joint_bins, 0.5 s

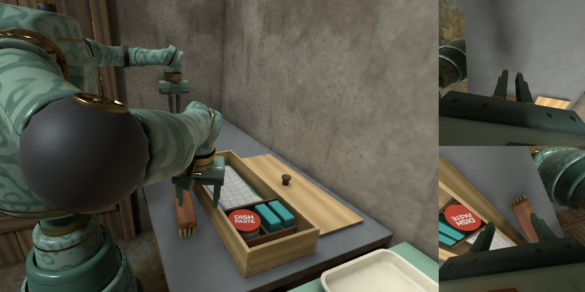R joints 85 69 -97 131 101 -80 12, 360 -243 907, 4 19 -98, -96 29 2, 72. L joints 84 67 -77 126 123 -114 10, 391 290 986, 1 0 -100, 100 8 1, 16. Torso joints 328. Base. Camera 242 -729 1263, 30 87 -39, 95 -31 3

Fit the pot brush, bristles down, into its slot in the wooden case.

123 132 129 137 127 131 92 166 128 128 128 128 128 128 128 38 128 128 128 128
